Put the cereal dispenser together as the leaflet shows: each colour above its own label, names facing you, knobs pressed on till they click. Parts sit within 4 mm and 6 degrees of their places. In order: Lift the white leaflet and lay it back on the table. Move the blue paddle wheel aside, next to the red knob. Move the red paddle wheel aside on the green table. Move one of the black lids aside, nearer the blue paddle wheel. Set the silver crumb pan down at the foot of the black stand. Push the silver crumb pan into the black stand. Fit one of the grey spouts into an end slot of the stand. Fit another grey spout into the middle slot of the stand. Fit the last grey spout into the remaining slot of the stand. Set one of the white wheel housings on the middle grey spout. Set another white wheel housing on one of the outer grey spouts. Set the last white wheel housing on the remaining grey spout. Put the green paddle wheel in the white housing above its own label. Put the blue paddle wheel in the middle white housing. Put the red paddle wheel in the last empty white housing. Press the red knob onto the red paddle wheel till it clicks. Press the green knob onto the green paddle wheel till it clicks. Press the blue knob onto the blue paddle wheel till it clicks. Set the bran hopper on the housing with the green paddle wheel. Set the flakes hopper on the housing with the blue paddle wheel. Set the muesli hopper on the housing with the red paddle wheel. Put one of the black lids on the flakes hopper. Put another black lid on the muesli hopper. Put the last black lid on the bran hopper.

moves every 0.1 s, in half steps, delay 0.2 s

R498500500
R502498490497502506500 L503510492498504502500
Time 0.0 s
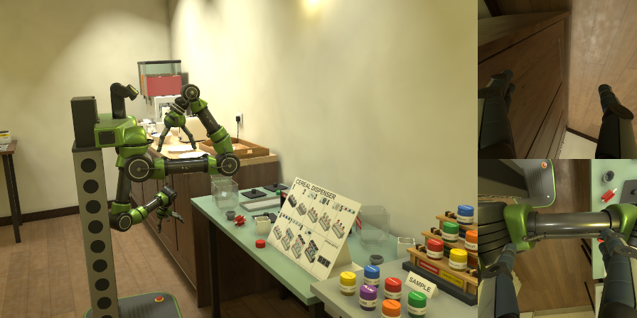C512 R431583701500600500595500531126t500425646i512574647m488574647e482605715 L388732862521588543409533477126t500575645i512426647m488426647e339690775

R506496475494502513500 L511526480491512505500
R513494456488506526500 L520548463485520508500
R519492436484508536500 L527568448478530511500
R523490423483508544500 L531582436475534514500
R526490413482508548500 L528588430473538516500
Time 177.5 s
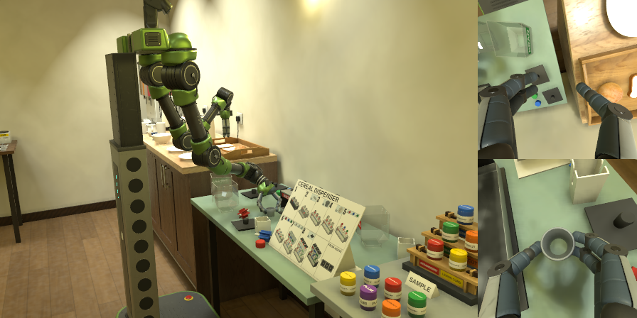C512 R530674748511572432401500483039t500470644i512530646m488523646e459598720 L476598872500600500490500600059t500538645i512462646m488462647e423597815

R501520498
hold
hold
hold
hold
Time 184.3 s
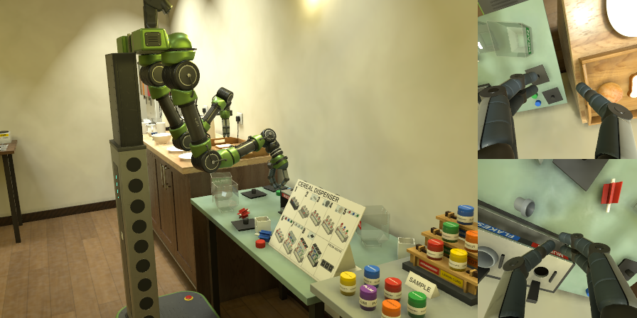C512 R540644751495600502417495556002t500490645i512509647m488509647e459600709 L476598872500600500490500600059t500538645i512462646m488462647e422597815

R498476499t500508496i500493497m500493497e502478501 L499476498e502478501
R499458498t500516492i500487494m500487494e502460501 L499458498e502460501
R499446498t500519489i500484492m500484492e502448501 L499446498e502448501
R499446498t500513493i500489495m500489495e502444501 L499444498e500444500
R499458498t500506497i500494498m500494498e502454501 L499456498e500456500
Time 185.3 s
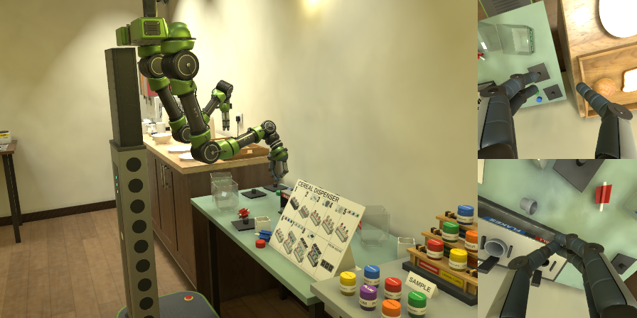C512 R541635751495600502417495556000t500495644i512504646m488504646e459590709 L476589872500600500490500600059t500538645i512462646m488462647e422587815

R500500494502510499500
R501506490503520497500t500492501i500507501m500507501
R503512482505532495500t500476502i500523502m500523502
R506516479508540494500t500466501i500530501m500533501
R507518475508546494500t500471500i500529500m500529500
R507518475508548492500
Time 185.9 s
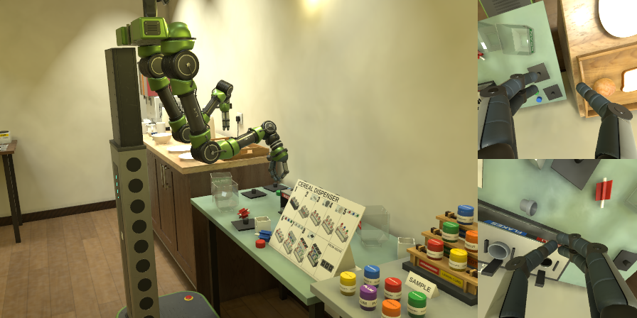C512 R541636750497600504423495564017t500482646i512516647m488516647e459590708 L476588872500600500490500600059t500538645i512462646m488462647e422587815

R505518476507550491500
R503518476507550491500t500498500
R503518476507550490500
R503520476507548490500
R500520477507548490500
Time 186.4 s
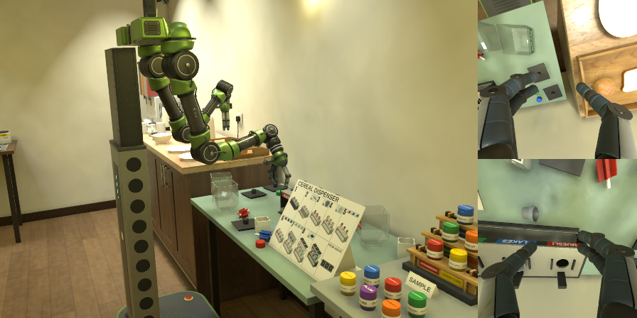C512 R542639745504599509447494585063t500459645i512540647m488540647e459590707 L476588872500600500490500600059t500538645i512462646m488462647e423587815

R500520477507548490500
R500518477507550490500
R500518477506548487500
R498518479506548487500
R498520479506548487500
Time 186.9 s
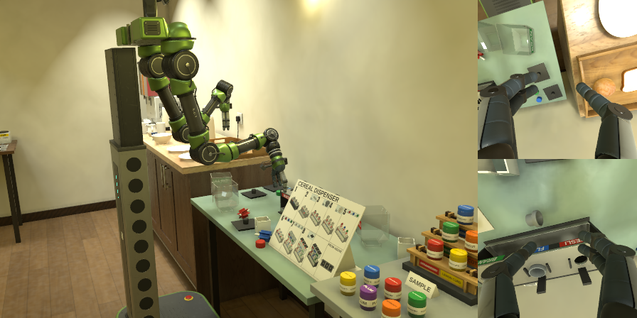C512 R543644741516598511480493598064t500459645i512540647m488540647e458591706 L476588872500600500490500600059t500538645i512462646m488462647e423587815

R498520479506548487500
R498520479506548487500
R497520481504548487500
R497520481504548487500
R497520481504548487500
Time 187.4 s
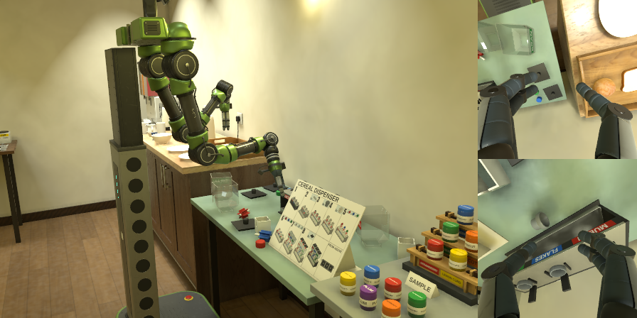C512 R543647737526596508508490599064t500459645i512540647m488540647e456591705 L476588872500600500490500600059t500538645i512462646m488462647e423587815

R495518482504548485500
R495518482504548485500
R495518482504548485500
R497520482504548485500
R496520484502548484500
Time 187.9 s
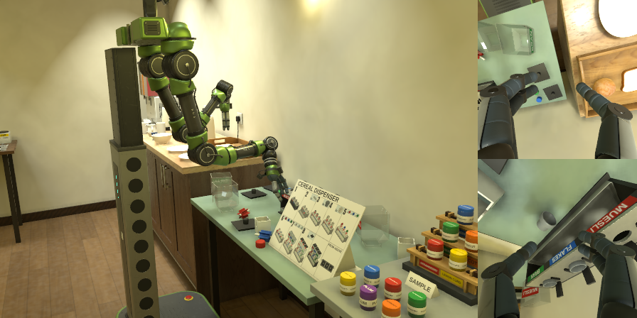C512 R543652734538593499541484590064t500459645i512540647m488540647e456591704 L476588872500600500490500600059t500538645i512462646m488462647e423587815

R498520485502548484500
R497518487502548484500
R501518490502548484500
R503518490500548485500
R508520494499548487500
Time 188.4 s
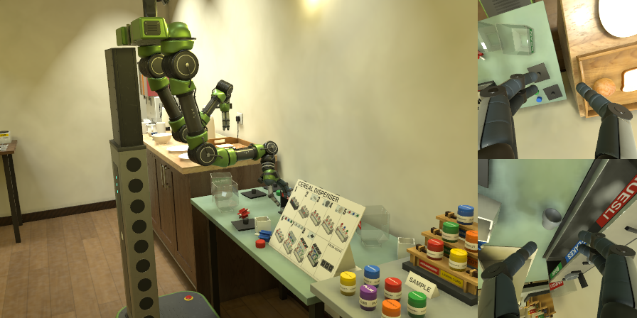C512 R543655731545589488563478575064t500459645i512540647m488540647e457591705 L476588872500600500490500600059t500538645i512462646m488462647e423587815

R511520497499548487500
R515520500499550489500
R518518503499548489500
R518520503498544493500
R514524502500536494500
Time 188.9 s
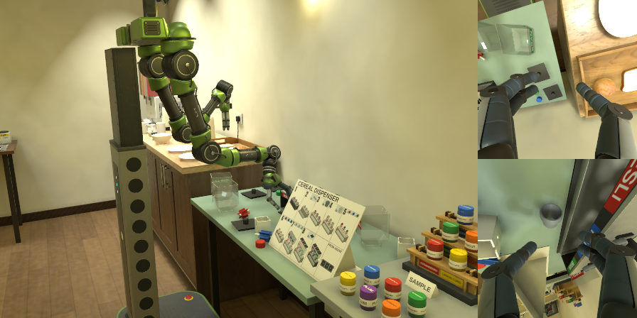C512 R546659730546584471583472549064t500459645i512540647m488540647e463589709 L476588872500600500490500600059t500538645i512462646m488462647e423587815

R510530503499524496500
R504532501
R501526498
hold
hold
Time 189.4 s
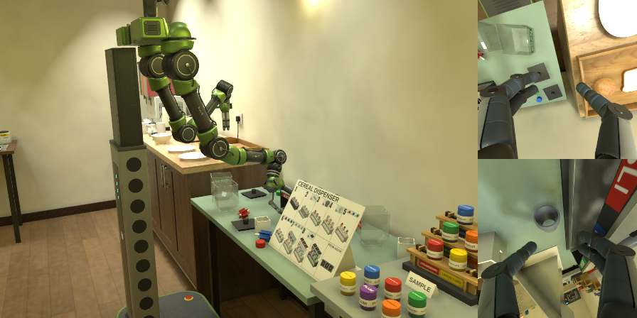C512 R548664730543582463589470535064t500459645i512540647m488540647e470586713 L476588872500600500490500600059t500538645i512462646m488462647e422587815

hold
hold
R500524500
R500548500499498502500
R500568500
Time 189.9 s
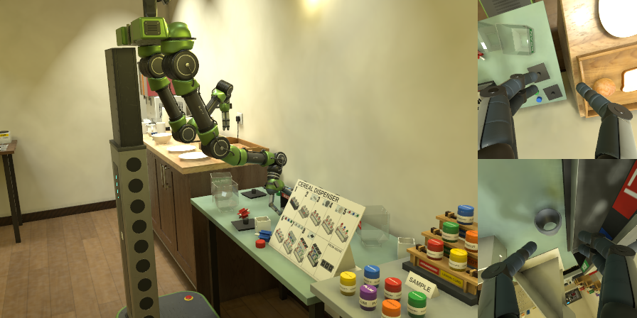C512 R548666730543582463589470535064t500459645i512540647m488540647e470586713 L476588872500600500490500600059t500538645i512462646m488462647e422587815

R500568500t500504500i500496500m500496500
R498552499t500505500i500495500m500495500
R498532499t500505500i500495500m500495500
R498516499t500505500i500495500m500495500
Rt500505500i500495500m500495500
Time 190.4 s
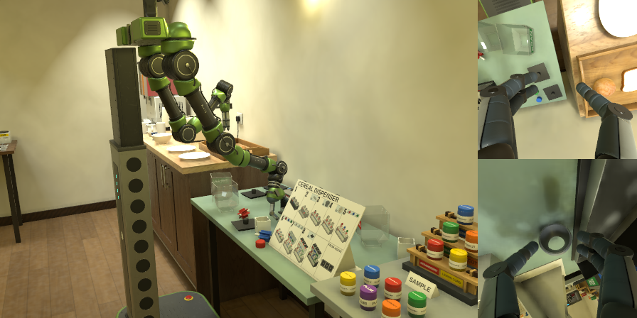C512 R548678730542583463589471535056t500463645i512536647m488536647e476583717 L476588872500600500490500600059t500538645i512462646m488462647e423587815

Rt500505500i500495500m500495500
Rt500505500i500495500m500495500
Rt500505500i500495500m500495500
Rt500499500i500499500m500495500
R499494498t500499500m500495500
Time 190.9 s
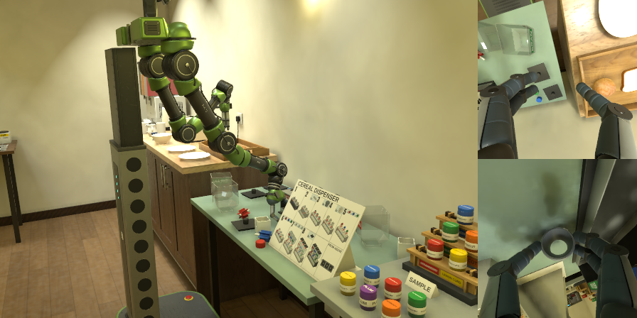C512 R548679730542583463589471535044t500469646i512532647m488529647e477582718 L476588872500600500490500600059t500538645i512462646m488462647e422587815

R497472497504502501500m500495500
R493448496508504500500m500495500
R485440496518510501500t500502500i500498500m500499500
R476446495531516502500t500510498i500492498m500494498
R472460496538520504500t500519495i500486497m500488496
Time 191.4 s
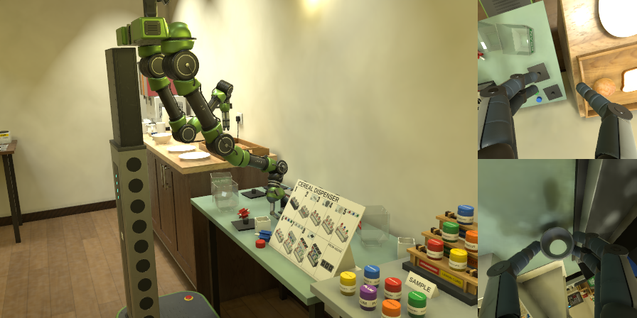C512 R547673730541584465590470533044t500467646i512531647m488525647e472585714 L476588872500600500490500600059t500538645i512462646m488462647e422587815

R471470498544522506500t500523492i500482495m500483494
R475478501546522505500t500522493
R478484504546522505500i500481495m500482494
R479488507547522503500
R481490509547522503500
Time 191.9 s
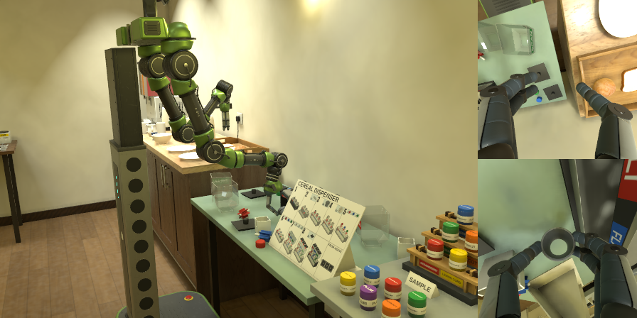C512 R542668731535592485594467511039t500470645i512530647m488524647e463590705 L476588872500600500490500600059t500538645i512462646m488462647e423587815

R483494510547522503500
R485496510547522503500
R485498510546522505500
R484498512547522503500
R484498512547522503500
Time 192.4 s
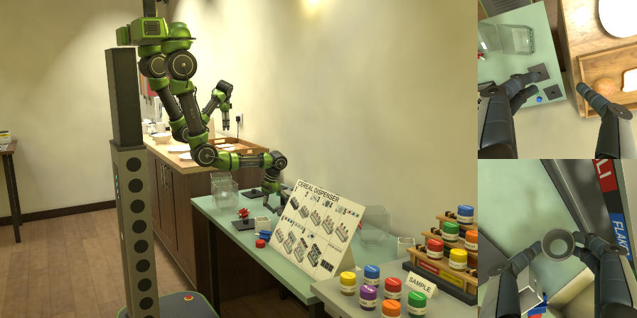C512 R539667734532594511594470484039t500470645i512530647m488524647e457592700 L476588872500600500490500600059t500538645i512462646m488462647e423587815

R484500512547522503500
R484500512547522503500
R485502510547522503500
R485504510547522503500
R485504510547522503500
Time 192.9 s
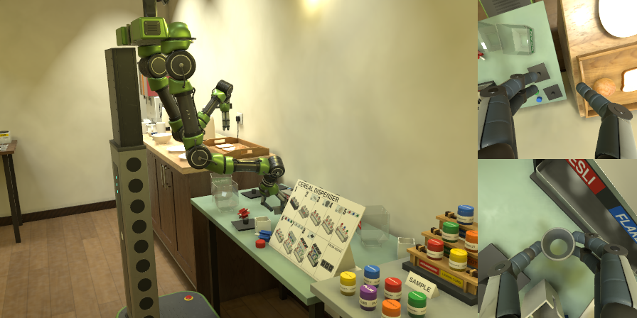C512 R536667737533589533591479464039t500470645i512530647m488524647e451593697 L476588872500600500490500600059t500538645i512462646m488462647e423587815

R487506511547524503500
R487508509545524502500
R490512506541522501500
R491516504535518501500
R493524502523512500500
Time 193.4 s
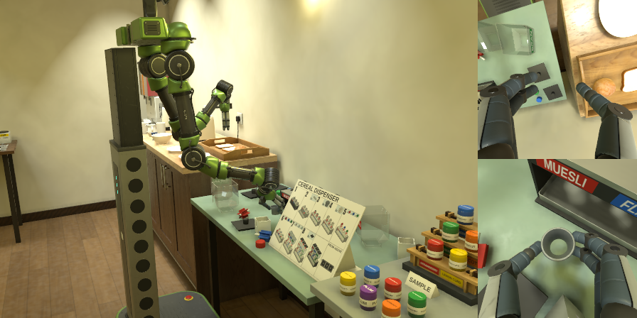C512 R534668739538576552584495447039t500470645i512530647m488524647e447593695 L476588872500600500490500600059t500538645i512462646m488462647e423587815

R496530501
R498526499
hold
hold
hold
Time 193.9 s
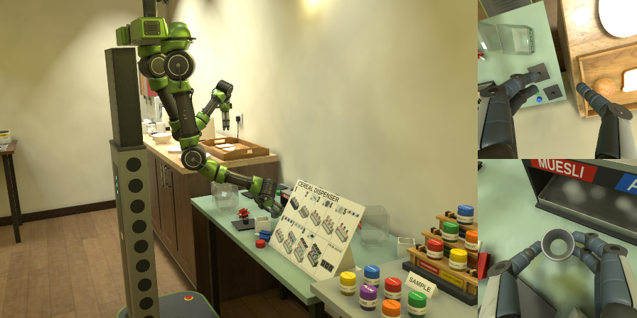C512 R534673740541571558582500442039t500470645i512530647m488524647e449593695 L476588872500600500490500600059t500538645i512462646m488462647e423587815

hold
R498510501498500501500
R497522503493500502500
R497530503
R498528501
R498518501
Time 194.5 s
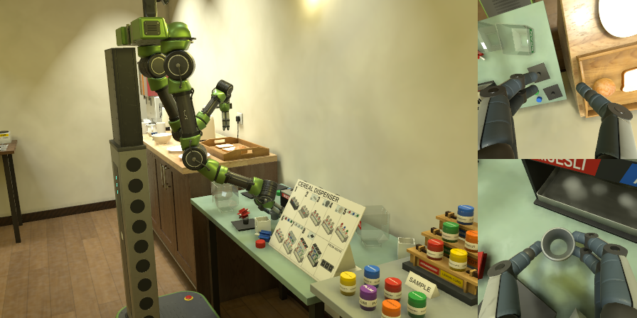C512 R533675740540573556582500442039t500470645i512530647m488524647e450593695 L476588872500600500490500600059t500538645i512462646m488462647e423587815

R498510499
R498502499
hold
hold
Rt500515496i500485496m500486495
Rt500505499i500495499m500495499
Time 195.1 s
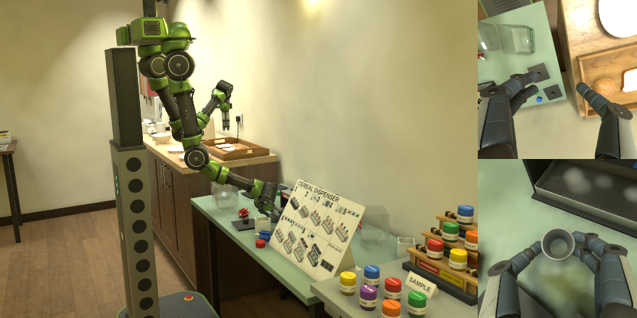C512 R533678740540573555582499442039t500470645i512530647m488524647e451593695 L476588872500600500490500600059t500538645i512462646m488462647e423587815

Rt500499500i500501500m500501500
Rt500498500i500502500m500502500
Rt500498500i500503500m500503500
Rt500497500i500504500m500504500
Rt500492500i500508500m500514500
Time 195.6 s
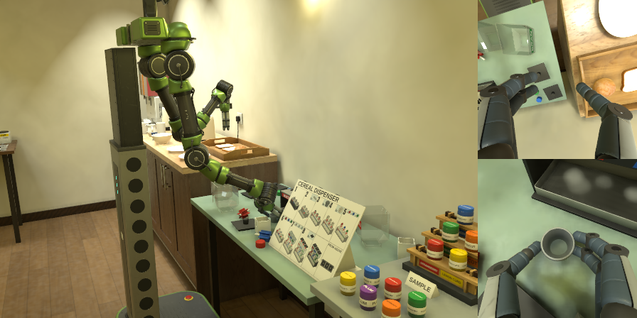C512 R533678740540573555582499442045t500467645i512532647m488526647e451593695 L476588872500600500490500600059t500538645i512462646m488462647e423587815

Rt500494501i500505500m500511500
hold
hold
R498494499
R498474499
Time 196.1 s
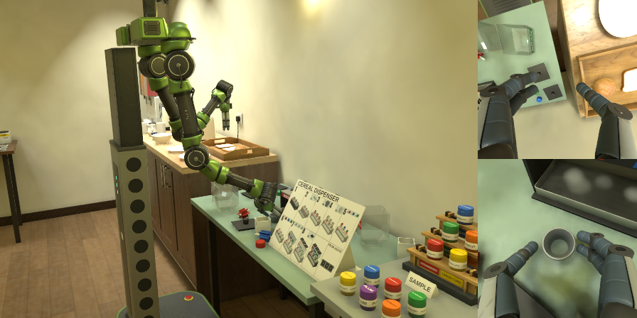C512 R533678740540573555582499442060t500461646i512538647m488538647e451593695 L476588872500600500490500600059t500538645i512462646m488462647e423587815

R498450499498498499500
R498442499495486496500
R496450501490474491500
R495462503487462488500
R495472505485458487500
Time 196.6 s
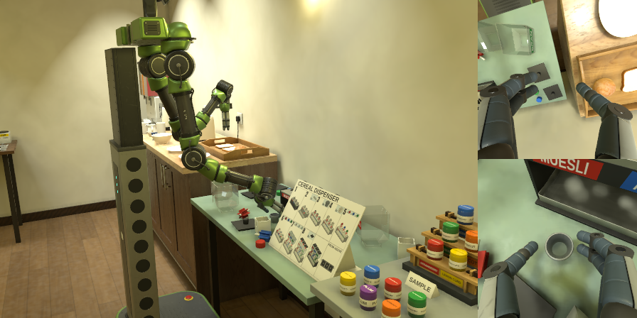C512 R533671740538574556584497447060t500461646i512538647m488538647e448593695 L476588872500600500490500600059t500538645i512462646m488462647e423587815

R497476503483454487500
R495478503483454487500t500501500i500499500m500499500
R495480503483452485500t500506499i500496499m500496499
R495482503483454485500t500501500i500499500m500499500
R498484501483454485500
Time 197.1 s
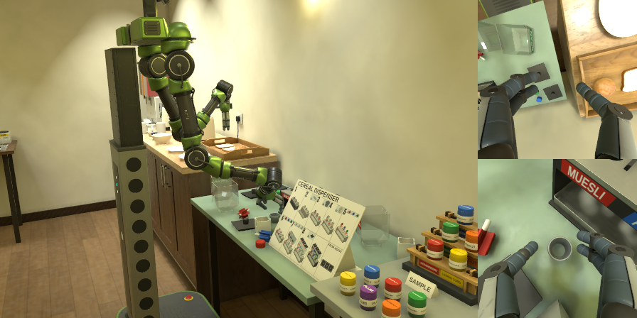C512 R532666741528577558595484474057t500462646i512537647m488537647e452593696 L476588872500600500490500600059t500538645i512462646m488462647e423587815

R498488501481454486500
R500488500481454486500
R500490500481454486500
R500490500482454484500
R502492501483454485500
